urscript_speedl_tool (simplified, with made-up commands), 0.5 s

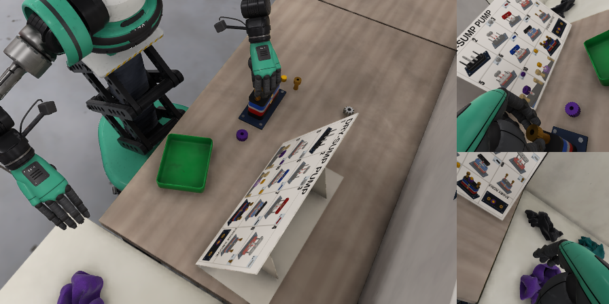R -346 790 351, 0 100 0, 74 0 -67, 96, tips 15 -12 123, 21 106 124, 4 106 125, -13 107 122, -28 104 102. L 92 865 731, 1 100 -6, -25 6 97, 18, tips 15 -31 124, 21 -63 126, 4 -65 125, -13 -58 122, -28 -59 110. Base. Camera 997, 1 86 51, 100 -1 0

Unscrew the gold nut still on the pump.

right: speedl(in_tool([0.000, 0.000, 0.000, 0.00, 0.00, 0.00]), a=5)
right: rq_move(0)
right: set_thumb([0.000, 0.000, 0.000])
right: set_index([0.000, 0.000, 0.000])
right: set_middle([0.000, 0.000, 0.000])
right: set_ring([0.000, 0.000, 0.000])
right: set_little([0.000, 0.000, 0.000])
left: speedl(in_tool([-0.004, -0.006, -0.003, 0.02, -0.15, -1.95]), a=5)
left: rq_move(253)
left: set_thumb([0.001, -0.018, -0.006])
left: set_index([-0.002, 0.009, -0.003])
left: set_middle([0.000, 0.005, -0.001])
left: set_ring([0.000, 0.003, 0.000])
left: set_little([0.000, 0.002, 0.000])
set_base([0.000, 0.000, 0.000])
